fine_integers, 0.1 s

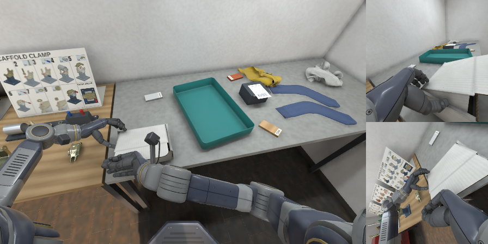R 302 225 180, -8 99 -11, 79 0 -62, 0, tips 15 41 125, 21 52 126, 4 53 124, -13 51 122, -28 53 110. L 468 271 82, -1 -59 -81, -85 43 -30, 65, tips 48 -6 121, 21 -85 126, 5 -88 126, -13 -84 122, -27 -82 109. Base. Head 0 50. Camera 105 0 614, 64 0 -77, 0 -100 0
30211,22538,17974,-15159,-8071,-6126,0,1463,4119,12480,2110,5193,12612,408,5277,12448,-1262,5056,12191,-2784,5259,10958,46778,27122,8247,13292,-23780,7624,6528,4760,-618,12058,2148,-8493,12584,459,-8800,12551,-1263,-8405,12167,-2697,-8237,10894,0,0,0,-13,8787

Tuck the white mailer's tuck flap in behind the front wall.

29661,22449,15880,-15053,-8189,-6314,2,1563,4710,12283,2109,4807,12417,400,5421,12439,-1262,5050,12192,-2791,5253,10958,47020,27141,6890,13303,-24200,7754,6376,1233,-758,12470,2149,-8456,12584,461,-8775,12549,-1262,-8383,12166,-2705,-8197,10896,-2,-1,-1,-11,8787
